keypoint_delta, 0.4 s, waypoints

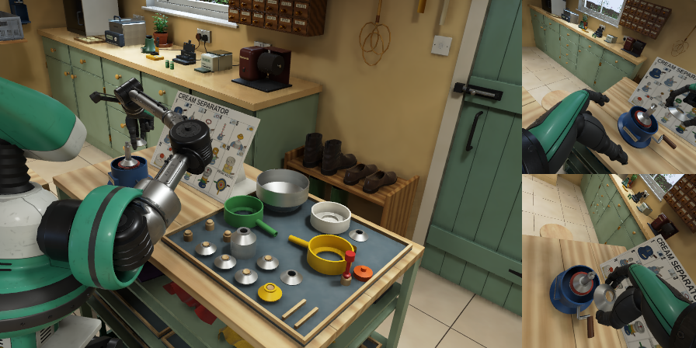R -375 556 1291, 1 100 -1, -4 2 100, 52, tips 16 13 124, 24 80 125, 6 80 125, -10 41 61, -21 40 55. L -607 567 1259, 81 57 11, 14 -1 -99, 96, tips 15 12 123, 23 -106 124, 6 -106 125, -10 -40 66, -21 -39 60. Base. Camera 738, 2 45 89, 100 -5 0

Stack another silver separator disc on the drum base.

R456505538500501517501499488t499504500i500498500m500498500r500500500l500499501 L500501500500499500500499500t500500500i499500500m500500500r500500500l501500500 B500500500
